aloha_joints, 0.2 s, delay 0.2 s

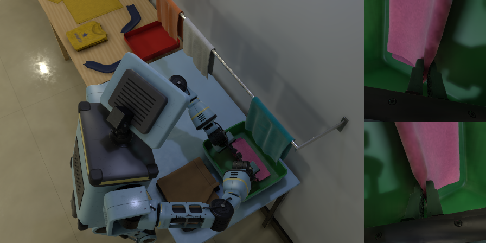R joints 96 17 -106 69 62 -48 -38, 640 -87 58, 44 12 -89, 86 23 46, 6. L joints 96 17 -108 80 51 -65 3, 588 103 55, 44 11 -89, -86 -22 -46, 8. Torso joints 466. Base. Camera 103 -732 1730, 14 53 -84, 96 -27 -1
[1.684, 0.305, -1.893, 1.404, 0.898, -1.137, 0.057, 0.07, 1.675, 0.299, -1.852, 1.196, 1.082, -0.835, -0.663, 0.06, 0.466, 0.000, 0.000, 0.000]

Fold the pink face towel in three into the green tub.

[1.661, 0.297, -1.893, 1.387, 0.949, -1.125, 0.031, 0.05, 1.654, 0.296, -1.855, 1.187, 1.130, -0.859, -0.699, 0.05, 0.466, 0.000, 0.000, 0.000]
